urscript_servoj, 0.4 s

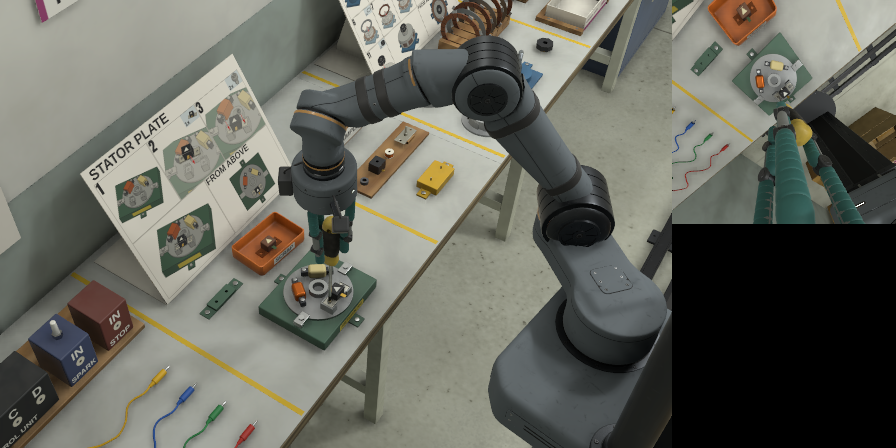R joints 32 -70 28 91 -25 73 9, 505 133 206, 2 -7 -100, 18 -98 7, 38. Torso joints 770. Base. Camera -127 826 1274, 45 -51 -73, -74 -67 1
servoj([0.5633, -1.2241, 0.4962, 1.5850, -0.4342, 1.2827, 0.1604])
rq_move(180)
set_torso([0.770])
set_base([0.000, 0.000, 0.0000])

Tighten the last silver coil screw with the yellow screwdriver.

servoj([0.5398, -1.1478, 0.5264, 1.5400, -0.3969, 1.3491, 0.9549])
rq_move(211)
set_base([0.000, 0.000, 0.0001])
